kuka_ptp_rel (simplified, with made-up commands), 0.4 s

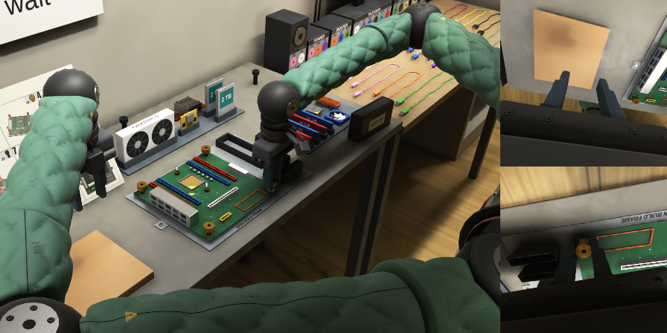R joints 93 40 -97 122 -92 84 -99, 625 -72 43, 0 0 -100, -1 100 0, 22. L joints 106 57 -100 105 -81 91 -136, 758 337 175, 0 -1 -100, -6 -100 1, 42. Torso joints 623. Camera 50 830 823, 47 -67 -57, -80 -60 3

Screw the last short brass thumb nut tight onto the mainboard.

R: PTP_REL {A1 -0.69, A2 -0.15, A3 0.24, A4 -0.11, A5 -0.74, A6 0.48, A7 46.52}
R: GRIP(0.0)
L: PTP_REL {A1 -0.26, A2 0.00, A3 -0.13, A4 0.08, A5 -0.23, A6 -0.29, A7 0.06}
SET_torso({t1 4.4})
